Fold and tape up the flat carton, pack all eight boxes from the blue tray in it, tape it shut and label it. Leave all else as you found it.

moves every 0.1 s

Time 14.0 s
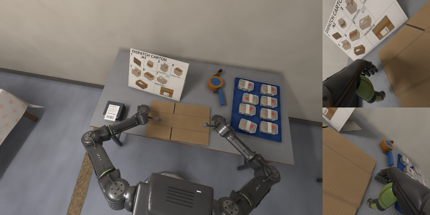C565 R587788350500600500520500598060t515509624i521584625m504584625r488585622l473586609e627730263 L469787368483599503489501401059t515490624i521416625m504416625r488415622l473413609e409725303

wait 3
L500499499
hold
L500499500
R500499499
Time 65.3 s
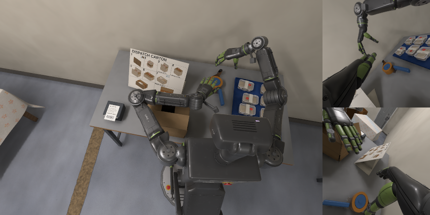C565 R598718421500600500403500523096t515488623i521606624m504606626r488607622l472605602e644700354 L565728374517595526448531420029t555396574i527357597m504347602r482355598l460377585e468703353

hold
hold
R500501498t500503501i500499501m500499500r500499500l500499501 L496498499
R505512493500497500500t500514501i500488501m500488499r500488500l500491505 L478496503502496500500
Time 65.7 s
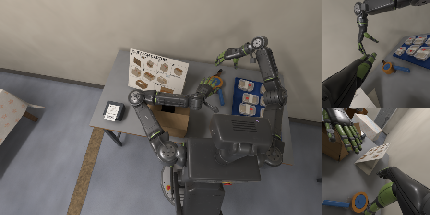C565 R598719421500600500403500523096t515488623i521606624m504606626r488606622l472605602e644700354 L564727374517595526448531420029t555396574i527357597m504347602r482355598l460377585e468703352

R511524488500493500500t500513501 L458493507503491499500
R512530486500492500500t500512500i500488500m500489500r500490499l500490505 L449492507504489498500
R512530486500492500500t500511500i500489500m500487501r500489500l500489503 L447491507504490499500
R512530486500492500500t500513500i500488500m500488500r500488500l500489502 L447492508503490499500e462496461
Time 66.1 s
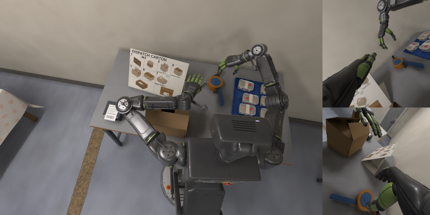C565 R603731416500600501401500512071t515504624i521590625m504591625r488592622l473591608e651709350 L544724378515593534461537416029t555396574i527357597m504347602r482355598l460377585e451704340

R513531487500492500500t500511500i500489500m500488500r500488500 L448491508503490499500
R512531488500492500500t500504500i500495500m500495500r500495500l500494500 L449491508504489499500
R510531490500492500500t500503500i500497500m500496500r500496500 L449492508504489499500
R507533493t501508499i500495499 L449492509504490499500
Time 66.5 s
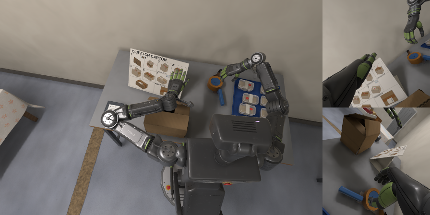C565 R607745411500600501400500500051t515514624i521580625m504580625r488581622l473581609e655717347 L521721382511591541475542413029t555396574i527357597m504347602r482355598l460377585e436703321

R504534495t500501500i500499500 L449491509504490499500
R502534497t501511498i500494499m500496499e502514495 L449491508504489500500
R501534498t500497500i500501500m500499500e500513496 L449492508504489499500
R501535498e498513498 L449491508504490499500
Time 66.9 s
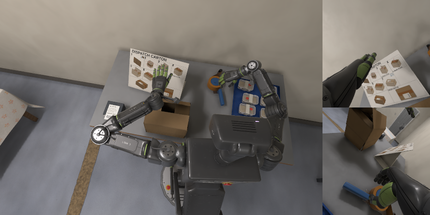C565 R609760410500600500400500499039t516522623i521575625m504577625r488579622l473581609e656724344 L498717387505588547490547413029t555396574i527357597m504347602r482355598l460377585e429702302

R501533498 L452492508503490499500
R501520499500500500500m500501500 L471495504502494500500
L491497501
hold
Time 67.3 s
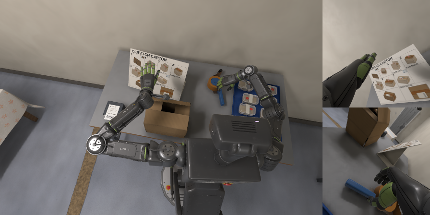C565 R609769410500600500400500499047t515516624i521578625m504578625r488579622l473581609e656728343 L485716390501587550498550413029t555396574i527357597m504347602r482355598l460377585e427701293

hold
hold
L501499498
R500505499
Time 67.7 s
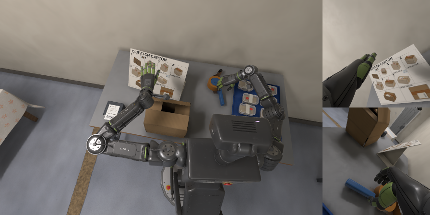C565 R609769410500600500400500499047t515516624i521578625m504578625r488579622l473581609e656728343 L485715390501587550498550413029t555396574i527357597m504347602r482355598l460377585e427701293

R501517499500499500500
R502526498
R502529498500499500500
R502528498
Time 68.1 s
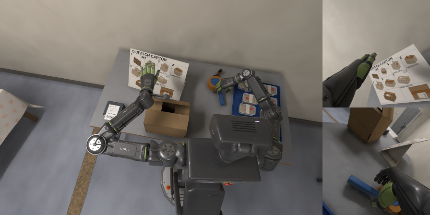C565 R609779410500600500400500498047t515516624i521578625m504578625r488579622l473581609e654732342 L485715390501587550498550413029t555396574i527357597m504347602r482355598l460377585e427701293

R502527497500499500500
R501521498
hold
R501501499
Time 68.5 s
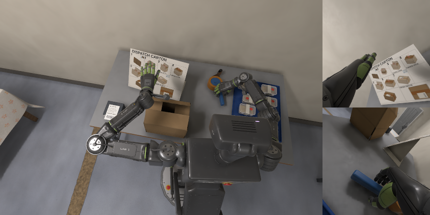C565 R609788409500600500400500497047t515516624i521578625m504578625r488579622l473581609e652735342 L485715390501587550498550413029t555396574i527357597m504347602r482355598l460377585e427701293

hold
Rt500505500i500496500m500495500r500495500l500494500
hold
Ri500496500m500495500r500495500l500495500
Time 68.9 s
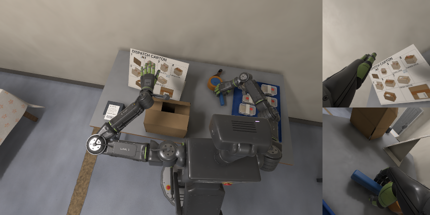C565 R609788409500600500400500497039t515520624i521574625m504574625r488575622l473576609e652735342 L485715390501587550498550413029t555396574i527357597m504347602r482355598l460377585e427701293

Rt500503500i500496500m500495500r500495500l500495500
Rt500503500m500495500r500495500l500495500
Rt500503500i500497500m500495500r500495500l500495500
Rt500503500i500497500m500495500r500495500l500495500
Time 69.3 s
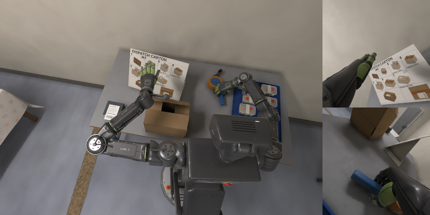C565 R609788409500600500400500497031t515523624i521570625m504568625r488569622l473570609e652735342 L485715390501587550498550413029t555396574i527357597m504347602r482355598l460377585e427701293

Rt500503500i500497500m500495500r500495500l500495500
Rt500503500i500497500m500498500r500495500l500495500
Rt500504501i500497501m500501500r500494500l500495500
Ri500497501r500497500l499496500
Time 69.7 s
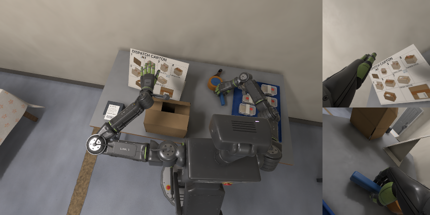C565 R609788409500600500400500497025t516527625i521567626m504566625r488563622l473564609e652735342 L485715390501587550498550413029t555396574i527357597m504347602r482355598l460377585e427701293

Rt499504500i500496500r500500499l499496500
Rt499502500i500494500l499500500
Ri500494500
Ri500494500l500501500
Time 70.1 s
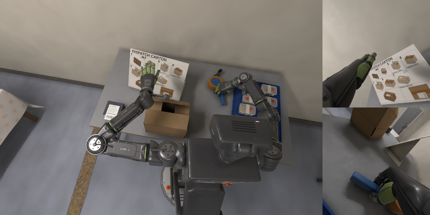C565 R609788409500600500400500497022t515527625i521562626m504567626r488564621l473563609e652735342 L485715390501587550498550413029t555396574i527357597m504347602r482355598l460377585e427701293

Rt501511497i500495498m500497499l500499500
Rt503527491i500488495m500493498r500498500l500498500
Rt505539482i499481491m500490496r500496499
Rt503533486i499482492m500493497l500497499
